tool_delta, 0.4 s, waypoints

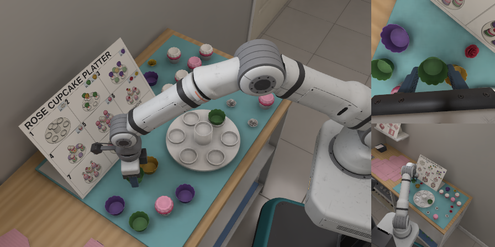R -163 1019 577, 0 100 1, -9 -1 100, 56. Camera 1096, -1 80 60, 100 1 0

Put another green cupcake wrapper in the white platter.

R418600475500500500496
